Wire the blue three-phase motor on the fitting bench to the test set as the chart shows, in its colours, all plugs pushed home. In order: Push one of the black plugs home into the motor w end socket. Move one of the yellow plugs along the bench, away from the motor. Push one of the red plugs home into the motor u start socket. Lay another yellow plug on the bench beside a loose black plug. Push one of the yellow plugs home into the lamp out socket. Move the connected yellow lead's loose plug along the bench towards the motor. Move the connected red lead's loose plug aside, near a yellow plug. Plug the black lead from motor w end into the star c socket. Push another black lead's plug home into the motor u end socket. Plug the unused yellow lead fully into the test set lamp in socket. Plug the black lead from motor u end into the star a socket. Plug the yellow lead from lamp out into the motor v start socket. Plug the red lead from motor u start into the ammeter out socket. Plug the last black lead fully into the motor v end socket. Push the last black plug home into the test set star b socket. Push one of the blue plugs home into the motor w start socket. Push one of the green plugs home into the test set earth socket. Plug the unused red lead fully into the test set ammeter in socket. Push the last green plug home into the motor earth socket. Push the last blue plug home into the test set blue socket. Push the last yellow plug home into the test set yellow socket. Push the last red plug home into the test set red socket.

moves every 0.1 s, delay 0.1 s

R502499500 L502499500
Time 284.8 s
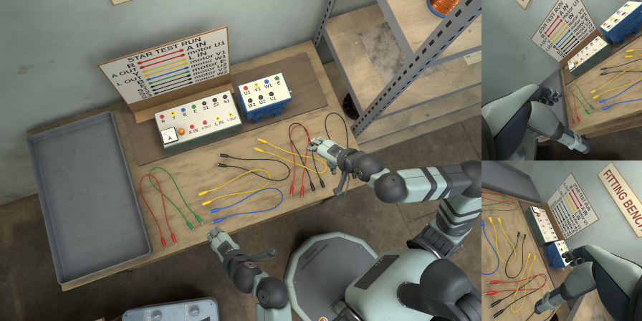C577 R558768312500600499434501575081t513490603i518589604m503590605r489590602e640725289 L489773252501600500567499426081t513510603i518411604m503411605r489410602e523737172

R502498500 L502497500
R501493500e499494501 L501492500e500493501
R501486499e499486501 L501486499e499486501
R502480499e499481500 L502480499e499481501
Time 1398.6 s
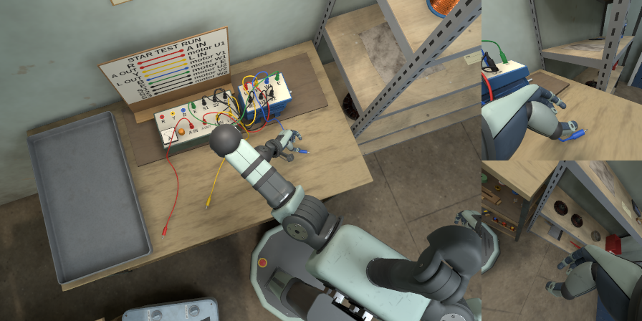C577 R682825268497594467504533594017t513518604i513560605m505536563r492534556e702743201 L552836344570571490486500401018t513482604i513440605m505463562r491466555e489744319

L526500504500504500500 B494506520
L526499503500504500500 B494507522
L527498502500504500500 B494507522
L526499503500504500500 B494507522
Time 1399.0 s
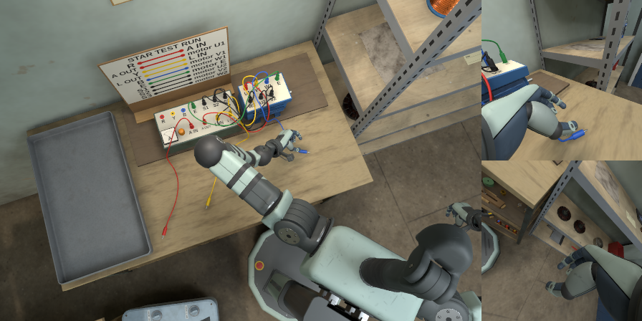C577 R676825274499594467498533594017t513518604i513560605m505536563r492534556e700743209 L553837344570571490485500401018t513482604i513440605m505463562r491466555e478748312

L525499504500504500500 B494506521
L523499503500504500500 B495506519
L521499503500504500500 B495505517
L518499503e497533488 B495505515
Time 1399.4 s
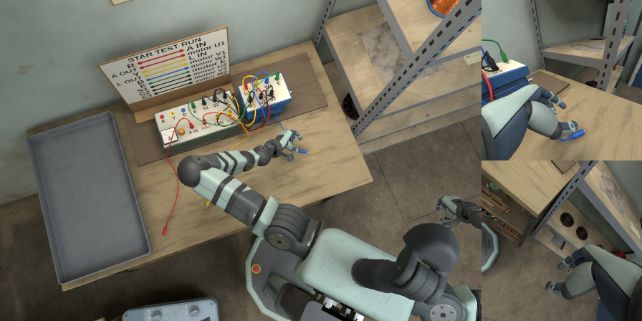C577 R668825279502594467492533594017t513518604i513560605m505536563r492534556e697743216 L553837344570570489485500401018t513482604i513440605m505463562r491466555e466759301

L514499501500502500500e500526492 B496504513
L511499500e501519495 B498503510
L507500500500501501500 B499501506
hold
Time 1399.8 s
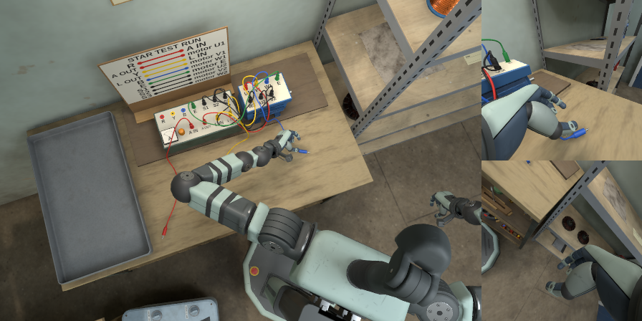C577 R664825282503594467489533594017t513518604i513560605m505536563r492534556e695743221 L552837343570570490486500401018t513482604i513440605m505463562r491466555e460771292

hold
hold
hold
hold
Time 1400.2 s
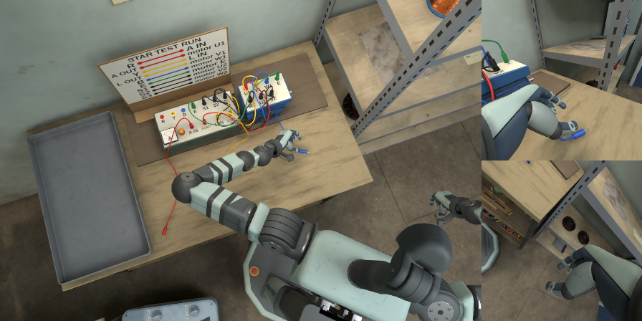C577 R664825282503594467489533594017t513518604i513560605m505536563r492534556e695743221 L553837344570571490486500401018t513482604i513440605m505463562r491466555e460772292

hold
hold
hold
L498499499
L493500501500498501500
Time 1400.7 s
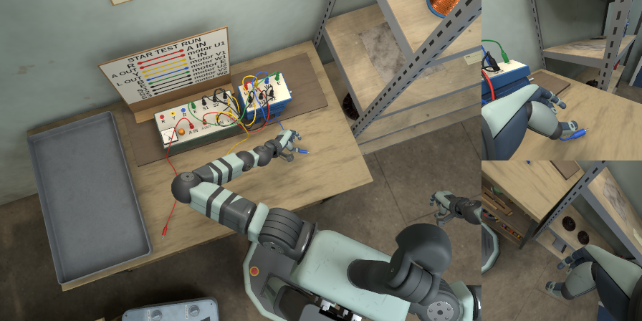C577 R664825282503594467489533594017t513518604i513560605m505536563r492534556e695743221 L552837344570571490486500401018t513482604i513440605m505463562r491466555e460772292

L486501503501496502500
L481500505501496503500
L478499507501495504500
L478497507502495504500
